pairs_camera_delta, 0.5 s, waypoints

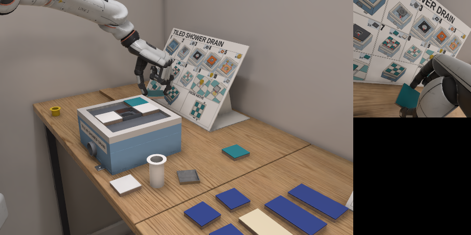R -75 -96 1190, -2 91 42, 99 -3 10, 33, tips 22 29 176, 22 103 178, 9 64 89, -14 60 80, -31 60 73. Base. Camera 492, 1 -91 -41

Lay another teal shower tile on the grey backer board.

position x=-49 y=-28 z=-97 rotation rx=-0.4 ry=-14.1 rz=-3.6 grip=-15 thumb thumb_x=+1 thumb_y=+13 thumb_z=-2 index index_x=+1 index_y=-12 index_z=-2 middle middle_x=+0 middle_y=+0 middle_z=+0 ring ring_x=+0 ring_y=+1 ring_z=+0 little little_x=+0 little_y=+0 little_z=+0 | base forward=+0 left=+0 turn_left=+0.0
